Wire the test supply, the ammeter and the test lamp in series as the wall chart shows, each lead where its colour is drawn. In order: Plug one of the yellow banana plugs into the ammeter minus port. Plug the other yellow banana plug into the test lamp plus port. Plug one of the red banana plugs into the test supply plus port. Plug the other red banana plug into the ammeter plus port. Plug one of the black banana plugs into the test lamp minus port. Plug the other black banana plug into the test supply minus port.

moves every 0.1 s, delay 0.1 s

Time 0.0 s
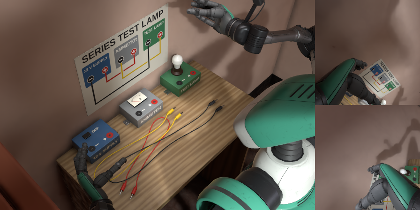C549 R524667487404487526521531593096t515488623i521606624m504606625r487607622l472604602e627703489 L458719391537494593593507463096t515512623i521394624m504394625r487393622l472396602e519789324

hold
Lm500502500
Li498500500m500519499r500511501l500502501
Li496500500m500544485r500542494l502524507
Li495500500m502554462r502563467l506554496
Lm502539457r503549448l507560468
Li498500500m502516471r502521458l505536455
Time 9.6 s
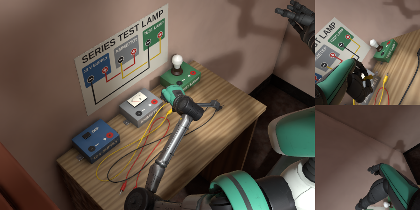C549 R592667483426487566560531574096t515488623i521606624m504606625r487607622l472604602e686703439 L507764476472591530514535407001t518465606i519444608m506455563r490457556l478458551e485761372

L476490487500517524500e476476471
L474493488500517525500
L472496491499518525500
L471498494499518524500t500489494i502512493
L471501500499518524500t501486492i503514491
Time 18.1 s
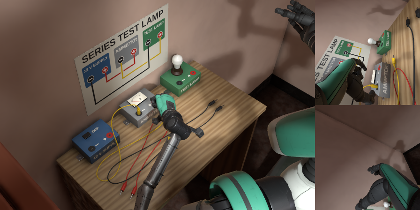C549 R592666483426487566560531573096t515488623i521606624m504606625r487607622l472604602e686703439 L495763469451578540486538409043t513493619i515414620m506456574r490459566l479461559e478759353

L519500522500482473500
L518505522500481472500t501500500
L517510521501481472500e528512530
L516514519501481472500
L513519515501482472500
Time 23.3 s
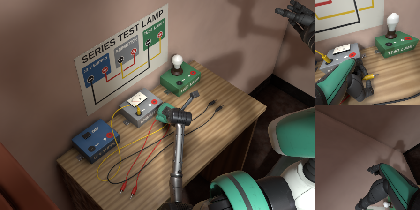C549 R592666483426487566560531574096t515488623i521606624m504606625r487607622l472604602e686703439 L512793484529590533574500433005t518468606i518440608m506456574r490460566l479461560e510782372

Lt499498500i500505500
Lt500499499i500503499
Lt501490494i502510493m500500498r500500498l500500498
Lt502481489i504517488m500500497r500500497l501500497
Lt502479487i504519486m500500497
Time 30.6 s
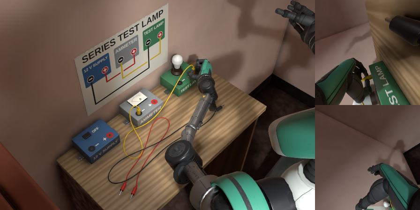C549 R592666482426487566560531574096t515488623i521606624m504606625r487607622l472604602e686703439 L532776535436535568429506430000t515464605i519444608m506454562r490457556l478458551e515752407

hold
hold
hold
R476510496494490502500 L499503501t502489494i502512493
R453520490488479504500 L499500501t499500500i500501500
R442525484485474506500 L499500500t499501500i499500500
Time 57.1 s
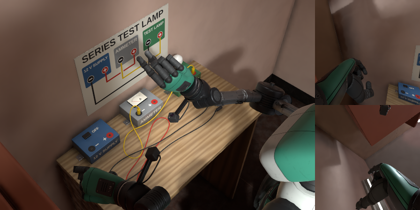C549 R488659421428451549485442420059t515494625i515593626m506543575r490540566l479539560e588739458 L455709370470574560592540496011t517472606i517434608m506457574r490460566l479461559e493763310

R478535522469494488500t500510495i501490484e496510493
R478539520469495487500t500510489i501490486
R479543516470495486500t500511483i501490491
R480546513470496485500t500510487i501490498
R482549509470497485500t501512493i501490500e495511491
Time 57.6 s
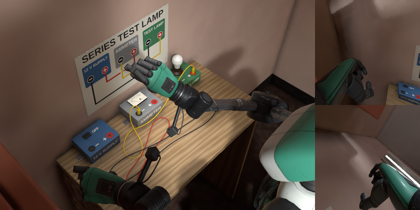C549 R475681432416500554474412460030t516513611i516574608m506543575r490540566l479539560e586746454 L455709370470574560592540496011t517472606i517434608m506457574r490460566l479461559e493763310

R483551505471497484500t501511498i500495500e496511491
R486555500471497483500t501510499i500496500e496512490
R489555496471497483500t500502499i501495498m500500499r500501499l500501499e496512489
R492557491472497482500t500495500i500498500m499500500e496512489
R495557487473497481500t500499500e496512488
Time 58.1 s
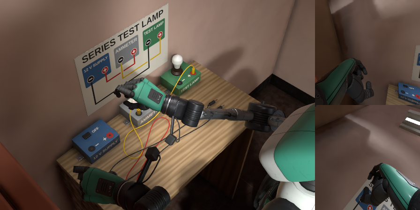C549 R467711432421551535448415506013t517526606i518564607m506543574r490540566l478539559e583752449 L455709370470574560592540496011t517472606i517434608m506457574r490460566l479461559e493763310

R498557481473497480500t501503500l501500500e498505495
R502556477473497479500i500501500r500500501e499501497
R507553474474497479500t501504498i501496498m501500499r500499500e498505493
R510552469475496478500t500502500i500501500m501500500e498511488
R514550466476495478500i500501500e498514486
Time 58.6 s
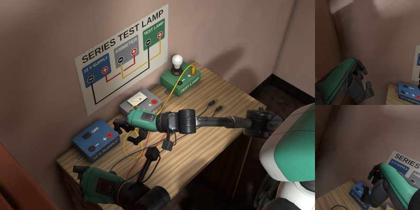C549 R469743419446584498421451536010t518528606i518563607m506543574r490540566l479539559e582757444 L455709370470574560592540496011t517472606i517434608m506457574r490460566l479461559e493763310

R517548465477495478500e499514486
R520548464479495479500
R520548467482495481500
R513548479489496488500
R506547492495498495500
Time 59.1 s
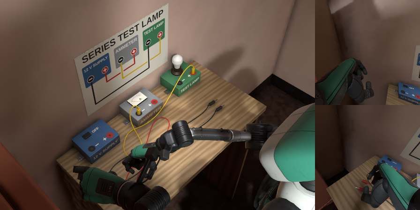C549 R479769400481590461408497538011t517529607i518565607m507543574r490540566l479539559e583765437 L455709370470574560592540496011t517472606i517434608m506457574r490460566l479461559e493763310

R502537499
R501523499
R500510500501500500500
hold
hold
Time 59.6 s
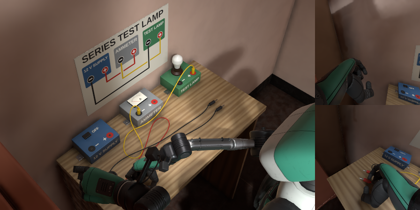C549 R480783399484590459407500537011t517529607i518565607m507543574r490540566l479539559e588771434 L455709370470574560592540496011t517472606i517434608m506457574r490460566l479461559e493763310

hold
R495508502
R491516503500499500500
R491518503
R494516502
R497512501500500500500
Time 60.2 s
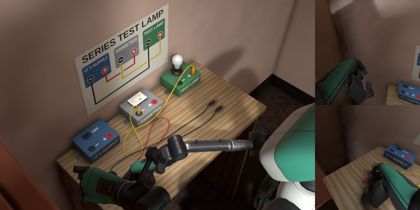C549 R477788400484590459407500536011t517529607i518565607m507543574r490540566l479539559e587771433 L455709370470574560592540496011t517472606i517434608m506457574r490460566l479461559e493763310

R499509501
R500506500
R500504500
R500503500
Ri499500501
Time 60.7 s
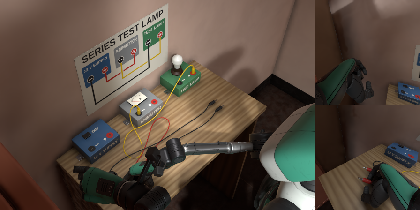C549 R476793401484590459407500536011t517529606i518565607m507543574r490540566l479539559e587772432 L455709370470574560592540496011t517472606i517434608m506457574r490460566l479461559e493763310

hold
hold
hold
Rt500499500
Rt500505500i500496500
R501502500
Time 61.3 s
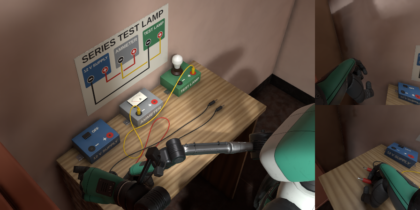C549 R476793401484590459407500536010t518529606i518565607m507543574r490540566l479539559e587772432 L455709370470574560592540496011t517472606i517434608m506457574r490460566l479461559e493763310

R501501500t500504500i501496500
Rt500502500i501496500
Ri500496500
Rt499502500i500496500
Rt500499500i500500501
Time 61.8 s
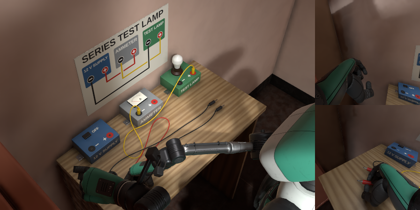C549 R476793401484590459407500536003t518533606i518559607m507543574r490540566l479539559e587772432 L455709370470574560592540496011t517472606i517434608m506457574r490460566l479461559e493763310

Rt500508496i501492496m500500499r500501499l500500499
Rt502517491i503484491m500500497r500500497l500500497
Rt503522486i505480486
Rt502520488i504482489m500500497r500500497l501500497
Rt502522486i504480487m500500497r500500497
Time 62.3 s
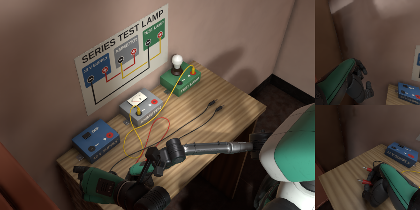C549 R476793401484590459407500536000t518535606i519557607m507543572r490540563l479539557e587772432 L455709370470574560592540496011t517472606i517434608m506457574r490460566l479461559e493763310

Rt502520488i504482489m500500497l501501498
R500494500t502522485i504480486m500500497r500501497l500501498
R500483500m500500497l500500498
R499470500506497501500t502520487i504481487m500500497r500501497l500500498e490487509
R499462501516492502500t501516490i503485490m500500497r500501497l500501498e485478513
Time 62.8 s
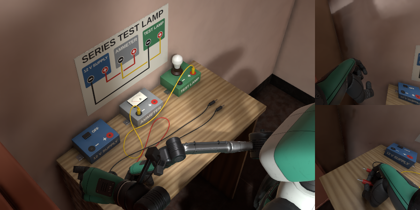C549 R476790401484590459407500536000t519536606i519557607m507543567r490540559l479540553e587771433 L455709370470574560592540496011t517472606i517434608m506457574r490460566l479461559e493763310

R498459504524489503500t501514492i503486492m500500497l500501498
R496459508527488503500t501516490i503484490m500501498r500501499
R494463515527487503500i503485490r500501499l500501499
R492467522527487503500t500511493i502489493m500501499l500501499
R490474529528487503500t500509495i501490495m500501499r499501499
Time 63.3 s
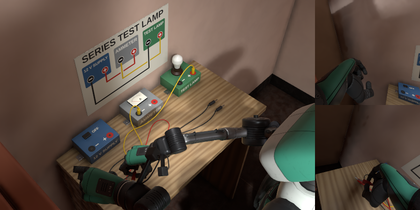C549 R474770405484599495402485515000t519536606i519557607m507544563r490542556l478541551e579758439 L455709370470574561592540496011t517472606i517434608m506457574r490460566l479461559e493763310

R489481533528487503500
R488487536527488503500t501512493i503489493
R487492536527488504500t501515492i503487492r500501500
R485495537527487504500t501517490i501484490
R484497536527487504500t503519488i498483489l500500501
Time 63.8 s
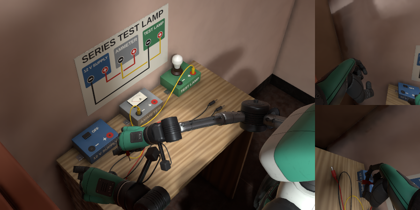C549 R468760425474588539404480483000t517535606i524556607m507545562r490543555l478542550e577746446 L455709370470574560592540496011t517472606i517434608m506457574r490460566l479461559e493763310

R482499536528487504500t505521486i503481487e504487510
R481501534528487503500t505522485i504481486e502488508
R480503533527488503500e501491505
R479506529525488504500t503521486e499495501
R480506524521490503500
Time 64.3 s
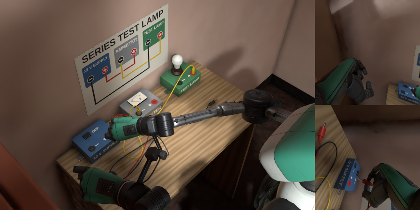C549 R457759444458558569412491454000t519536605i519557607m507545562r490543556l477542551e578740451 L455709370470574560592540496011t517472606i517434608m506457574r490460566l479461559e493763310

R485506517514493502500
R489504510508496502500
R493502506t502519488i504482488l501500500
R496502503t502515491i503485491l501500499
Rt501511494i502489494m500501499r500501499
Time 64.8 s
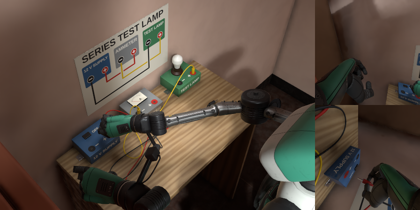C549 R449761453448539576418500443000t519536605i519557607m507545562r490543556l478542551e576739449 L455709370470574560592540496011t517472606i517434608m506457574r490460566l479461559e493763310

Rt501509495i502491495m500500499
hold
Rm500499501
hold
Rr500499501l500500501
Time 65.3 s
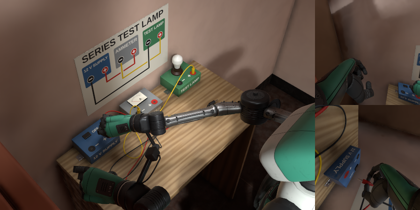C549 R449761454448539576418500443001t519535606i520557607m507545561r490544555l478542550e576739449 L455709370470574560592540496011t517472606i517434608m506457574r490460566l479461559e493763310

hold
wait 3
R501507501501500503500
R501514501502500506500
R501517501502500506500t501511495i501490494
R501514501501500505500t501510495
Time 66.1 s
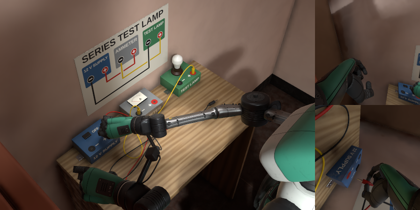C549 R449764454446536576418497443001t519535606i520557607m507545562r490543556l478542551e577743448 L455709370470574560592540496011t517472606i517434608m506457574r490460566l479461559e493763310

R500511500
R500508500501500501500
R500504499
hold
hold
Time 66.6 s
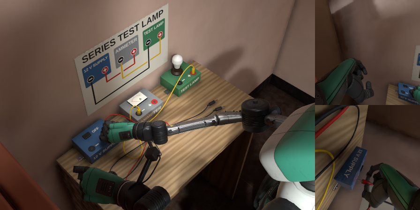C549 R449769454445532577418495443001t519535606i522556607m507545562r490543556l478542551e578748447 L455709370470574560592540496011t517472606i517434608m506457574r490460566l479461559e493763310

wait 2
R499500500498500503500
R498500500496500505500
R499500500497500504500
R500499501
hold
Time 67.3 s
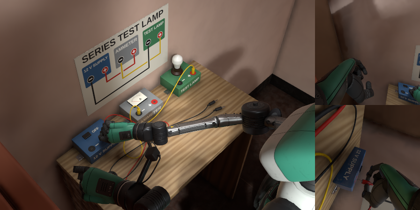C549 R448769454443533575418488443001t519535606i522556607m507545562r490543556l478542551e579750446 L455709370470574560592540496011t517472606i517434608m506457574r490460566l479461559e493763310

Rt503510495
R500500500
hold
hold
R500502500
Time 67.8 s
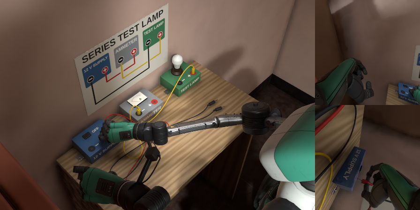C549 R448769454443532575418488443001t520535606i522556607m507545562r490543556l478542551e579750446 L455709370470574560592540496011t517472606i517434608m506457574r490460566l479461559e493763310

R501505500
R502507499
R502507499
R502507499t502512495i499489493
R502509499t502514493i499487491
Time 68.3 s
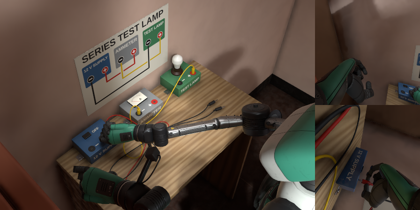C549 R449771454443532575419488443001t520535606i522556608m507545562r490543556l478542551e579752445 L455709370470574560592540496011t517472606i517434608m506457574r490460566l479461559e493763310

R502510500t503516491i500485489
R501507500t503518489i500483487
Rt505520488i503482488
R500504500t505522486i504481487
hold
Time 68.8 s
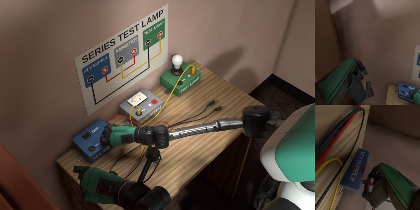C549 R449773454443532575419488443000t518535606i519556607m507545562r490543556l478542551e580753444 L455709370470574561591540496011t517472606i517434608m506457574r490460566l479461559e493763310

hold
R499507501
R499510501
R499513500
R499515500
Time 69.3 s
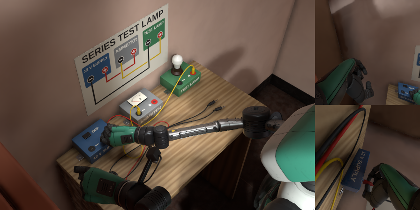C549 R449774454443532575419488443000t517536606i519557607m507545562r490543556l478542551e579753444 L456709370470574561591540496011t517472606i517434608m506457574r490460566l479461559e493763310

R499516501
R499513501t504521486
R499511501
R499507501
hold
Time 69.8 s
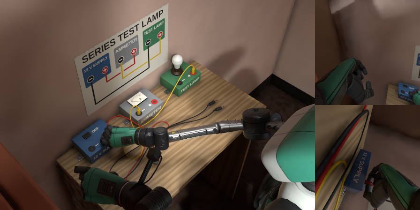C549 R449776454443532575419488443000t515536605i519557607m507545562r490543556l478542551e579754443 L456709370470574561591540496011t517472606i517434608m506457574r490460566l479461559e493763310

hold
hold
R499502501t504516490i503484490
R499499501t501506497i501494497
R499498500t500499500i499500500
R500498499i500501500
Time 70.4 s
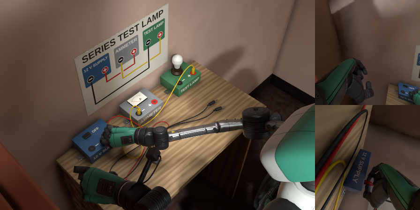C549 R449775454443533575419488443000t516535605i519557607m507545562r490543556l478542551e579754444 L455709370470574561592540496011t517472606i517434608m506457574r490460566l479461559e493763310

R504497494t500498500i500502500e503499504
R510496487499500500500t500498499
R517494478495502500500t500494500i499506500m500500502r500499501l500499501
R521493471490505499500t501495501i499506500m500499506r500500503l501498504
R521490469481508497500m500498507r500499504
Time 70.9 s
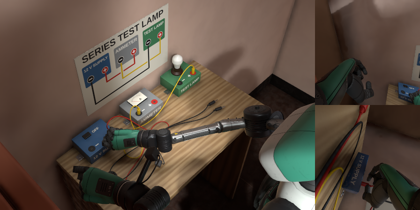C549 R453774448443535575418486444006t516532605i518561607m507545563r490543556l478542551e582755446 L455709370470574560592540496011t517472606i517434608m506457574r490460566l479461559e493763310

R518486471473511496500m500499507r500498507l501498505
R514480474469512495500t501500500i500501500m499500506l500500503e493497496
R511476476468512495500r500499504l500500503
R508474476468512495500r500500502
R506479474469512494500r500500502l501499502
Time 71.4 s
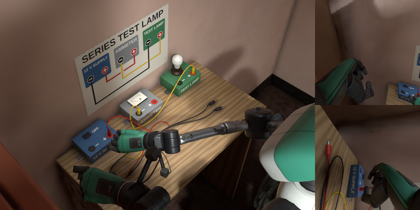C549 R462767433459570559409472470011t517528606i518566608m506543573r490540564l478540557e582756444 L455709370470574561592540496011t517472606i517434608m506457574r490460566l479461559e493763310

R506487470469512494500m500500501
R506497467469513495500
R506506467469513495500e493501489
R506512468469512495500e497497499
R506519473469512496500e502500502
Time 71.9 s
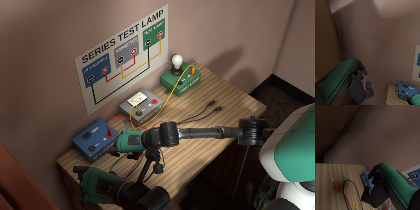C549 R466764416476596517404475507011t517528606i518566608m506543574r490540566l479539559e575757436 L455709370470574560592540496011t517472606i517434608m506457574r490460566l479461559e493763310

R505526477470512496500e506509499
R504529484470512495500e509516494
R503531490473510495500
R501525496481507497500
R501518499489504499500
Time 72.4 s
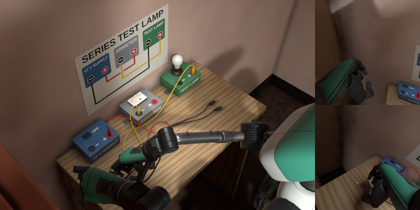C549 R469777403483593468407495536011t517528606i518566608m506543574r490540566l479539559e578762434 L455709370470574560592540496011t517472606i517434608m506457574r490460566l479461559e493763310

R501511500
R501507500499501500500
R500503500
hold
hold
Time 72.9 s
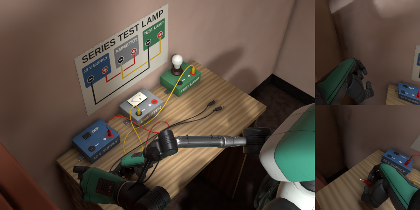C549 R469783403482590460408500540011t517528606i518566608m506543574r490540566l479539559e580765433 L455709370470574560592540496011t517472606i517434608m506457574r490460566l479461559e493763310

hold
R495508502
R489516505500499500500e496495502
R489518505e495492505
R492516505e497495503
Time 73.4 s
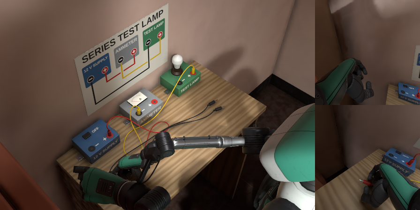C549 R466787404483590460408500539011t517528606i518566608m506543574r490540566l479539559e579765433 L455709370470574560592540496011t517472606i517434608m506457574r490460566l479461559e493763310

R496513503
R499509501
R500505499
R500504500
hold
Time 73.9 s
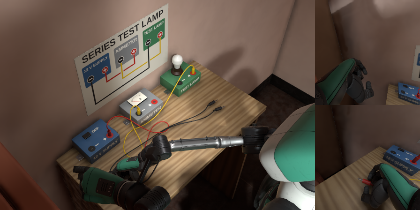C549 R465792405483590460408500539011t517528606i518566608m506543574r490540566l479539559e579764433 L455709370470574560592540496011t517472606i517434608m506457574r490460566l479461559e493763310

hold
Rt500503500i500498500
Rt500505500i500496500
hold
Ri500495500
hold
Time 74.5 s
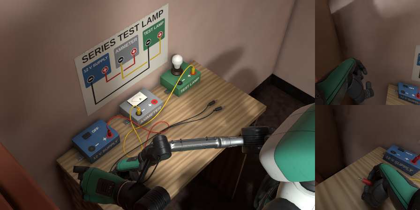C549 R464792405482590460408500539006t518532606i518563607m506543574r490540566l479539559e579764433 L455709370470574560592540496011t517472606i517434608m506457574r490460566l479461559e493763310

Rt500501500i501495500
Rt500502500i501495500
hold
Rt500503498i500496498
Rt501512493i502487492m500500497r500500497l500501498
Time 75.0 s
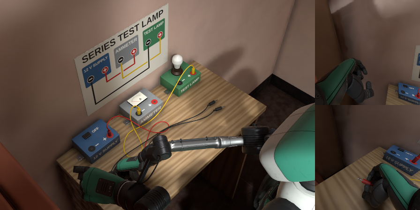C549 R464792405482590460408500539002t518534606i519559608m506543574r490540566l479539559e579764433 L455709370470574560592540496011t517472606i517434608m506457574r490460566l479461559e493763310

Rt503520488i504481487
Rt503521487i505480486m500500497r500500497l501500497
Rm500500497r500500497l501500498
Ri505480486m500500497r500500497l501500498
Ri505479486m500500497r500500497l500500498
